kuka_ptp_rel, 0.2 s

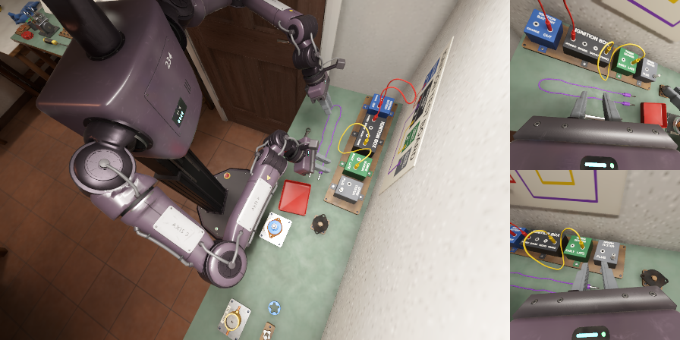R joints 50 29 -90 105 -6 -75 -84, 521 -11 1012, 75 0 -66, -1 -100 -1, 23. L joints 42 63 -57 109 -52 -24 -69, 520 213 1028, 44 -27 -86, -14 -96 23, 28. Torso joints 897. Base. Camera 442 -338 1759, -20 36 -91, 98 14 -16

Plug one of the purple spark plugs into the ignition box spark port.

R: PTP_REL {A1 -11.35, A2 3.77, A3 15.16, A4 9.17, A5 -8.51, A6 -4.25, A7 -3.89}
L: PTP_REL {A1 -0.16, A2 -6.09, A3 0.73, A4 -4.12, A5 -6.19, A6 0.54, A7 15.91}
